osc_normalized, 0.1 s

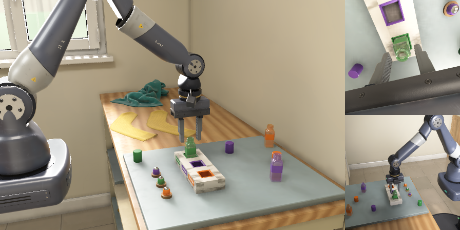R 538 39 117, 0 0 -100, -100 -1 0, 43. Base. Camera 239 -863 497, 25 92 -31, 96 -27 -2

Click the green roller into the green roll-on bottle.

[-0.081, -0.062, 0.026, -0.001, -0.001, 0.037, 0.38, 0.000, 0.000, 0.000]
